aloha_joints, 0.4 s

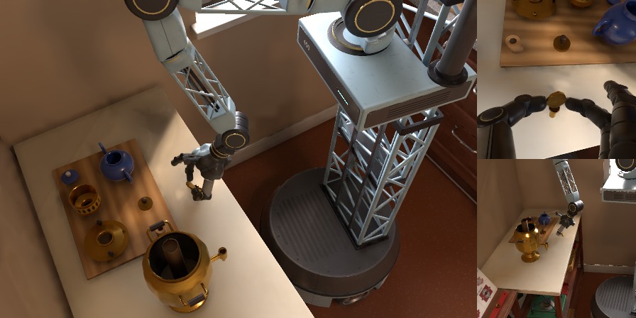R joints 13 74 11 131 9 -58 70, 556 -22 834, 54 -8 -84, -2 -100 8, 30, tips 0 -29 158, 30 95 176, 0 25 161, -30 95 176. Torso joints 760. Camera 646 802 2077, -17 -56 -81, -94 34 -4
[0.234, 1.295, 0.188, 2.279, 0.149, -1.020, 1.213, 0.20, 0.000, -0.029, 0.158, 0.030, 0.095, 0.176, 0.000, 0.025, 0.161, -0.030, 0.095, 0.176, 0.760]

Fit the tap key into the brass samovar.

[0.250, 1.363, 0.187, 2.311, 0.085, -1.252, 1.249, 0.10, 0.000, -0.026, 0.157, 0.030, 0.095, 0.176, 0.000, 0.019, 0.158, -0.030, 0.095, 0.176, 0.760]
